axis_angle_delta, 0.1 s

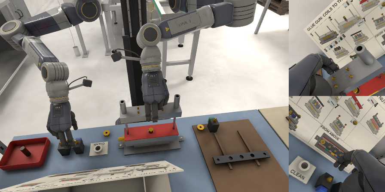R 521 -286 942, 2 1 -100, 100 -1 2, 60, tips 15 9 124, 24 84 125, 6 84 125, -10 40 66, -22 39 60. L 532 -1 1039, 1 0 -100, -100 0 -1, 39, tips 14 -19 124, 24 -73 125, 6 -74 125, -11 -43 56, -22 -42 51. Base. Camera 920 -44 1483, -72 5 -69, 11 99 -4

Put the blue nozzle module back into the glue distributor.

right position: 0.0 0.0 0.0; rotation: -0.97 -0.23 0.02 0.1; gripper: 6.0; thumb: 0.0 0.1 0.0; index: 0.0 0.1 0.0; middle: 0.0 0.0 0.0; ring: 0.0 0.0 0.0; little: 0.0 0.0 0.0
left position: 0.0 0.0 0.3; rotation: 0.10 -0.77 -0.63 0.1; gripper: 2.4; thumb: 0.6 -4.9 -2.2; index: -0.3 2.6 -0.8; middle: 0.0 2.4 -1.0; ring: 0.0 0.0 0.0; little: 0.0 0.0 0.0
base: 0.0 0.0 0.0
